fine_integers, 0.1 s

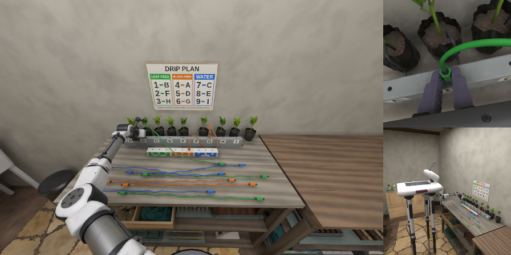R 948 336 890, 70 -3 -71, -2 -100 2, 15. Base. Head 0 34. Camera 259 0 1431, 82 0 -57, 0 -100 0
94760,33639,88992,28844,-208,11844,1472,0,0,0,15,6006

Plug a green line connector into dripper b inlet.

94652,33639,89185,28793,-210,11970,2672,8,-22,-3,34,6021
